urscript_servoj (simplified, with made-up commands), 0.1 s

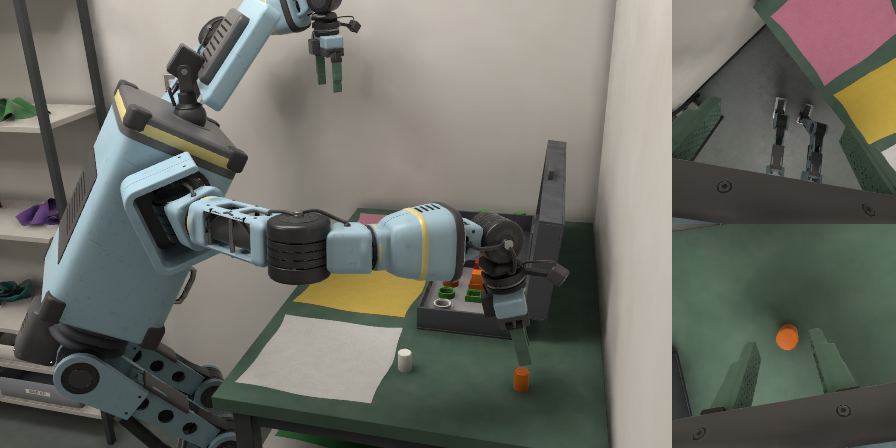R joints 137 72 -112 69 90 -72 27, 552 -640 79, 22 -13 -97, -50 -86 -1, 46. L joints 169 27 -111 73 129 -106 44, 518 193 392, 0 0 -100, 0 -100 0, 110. Torso joints 344. Base. Camera -47 -1478 718, 30 88 -37, 94 -34 -5
right: servoj([2.3952, 1.2587, -1.9480, 1.2005, 1.5777, -1.2597, 0.4707])
right: rq_move(148)
left: servoj([2.9572, 0.4649, -1.9317, 1.2673, 2.2532, -1.8432, 0.7606])
left: rq_move(0)
set_torso([0.344])
set_base([0.000, 0.000, 0.0000])

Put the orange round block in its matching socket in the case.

right: servoj([2.3867, 1.2591, -1.9484, 1.2017, 1.5757, -1.2496, 0.4736])
